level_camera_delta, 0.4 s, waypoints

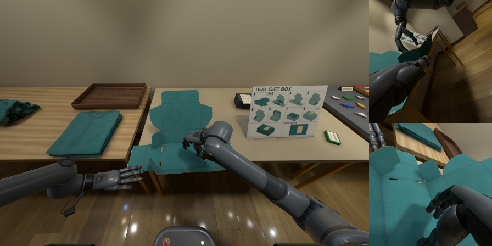R 38 522 335, 2 100 1, -75 1 66, 51, tips 16 13 124, 27 81 125, 6 79 125, -16 80 121. L -277 614 200, 31 94 14, -88 34 -32, 27, tips 58 -103 74, 33 -140 100, 6 -153 101, -22 -144 97. Base. Head 0 45. Camera 1379, 0 71 71, 100 0 0

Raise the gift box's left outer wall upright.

R480475451507532503480t500508500i498488500m500489500r501489500 L484527476508473482499t499500500i500497496m500500500r500500500 B500500500
